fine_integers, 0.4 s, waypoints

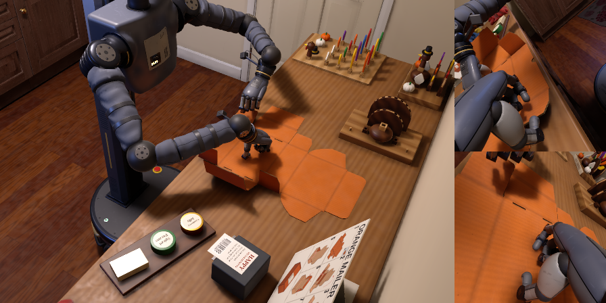R 528 -8 -1, 1 1 -100, 27 96 1, 26, tips 16 18 106, 16 74 107, 6 44 74, -10 40 66, -22 39 60. L 411 147 37, 0 -11 -99, 1 99 -11, 16, tips 19 -24 108, 17 -67 108, 6 -44 74, -10 -40 66, -21 -39 60. Base. Camera 999 -1115 1118, -34 65 -68, 86 51 6
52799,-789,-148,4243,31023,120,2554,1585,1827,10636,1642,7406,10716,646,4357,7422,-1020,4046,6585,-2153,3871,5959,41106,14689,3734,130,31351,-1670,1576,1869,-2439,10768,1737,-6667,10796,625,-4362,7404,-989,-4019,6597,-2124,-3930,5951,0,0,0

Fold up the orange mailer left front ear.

52688,-887,-1855,4237,31169,-12,2877,1701,1748,10719,1541,7966,11015,647,4359,7433,-1024,4050,6579,-2124,3864,5962,41218,9287,5664,74,31176,-4296,831,1661,-3139,10417,1762,-6644,10824,622,-4318,7385,-997,-4026,6558,-2052,-3933,5931,-1,0,-3
